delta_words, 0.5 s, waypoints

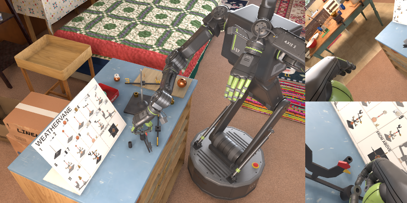R -61 1025 852, 0 100 1, -98 0 -20, 8, tips 17 29 107, 18 59 108, 6 45 64, -10 42 58, -22 41 52. L 299 669 776, 0 100 0, 59 0 81, 96, tips 15 12 123, 21 -106 124, 4 -106 125, -13 -107 122, -28 -104 102. Base. Camera 1059, -1 69 72, 100 1 0

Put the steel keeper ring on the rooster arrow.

R down 6 near 1 tipaway 0 close 8t500502499i500496498m500500500r500499502l501499500 L right 0 tipaway 0 B500499500
